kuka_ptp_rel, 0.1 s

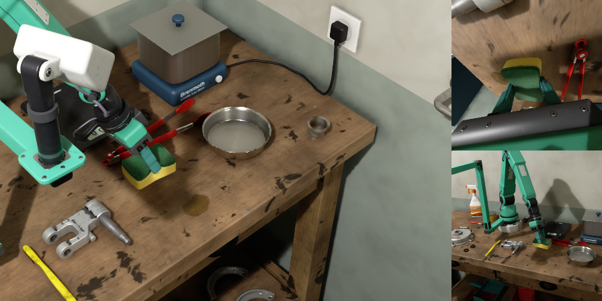R joints 35 13 136 7 -33, 324 -228 66, 33 -23 -91, 7 97 -22, 49. Camera -313 -1121 1124, 50 53 -69, 74 -68 2

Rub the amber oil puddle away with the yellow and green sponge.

PTP_REL {A1 -0.04, A2 -0.13, A3 -0.09, A4 0.21, A5 0.04}
GRIP(48.1)
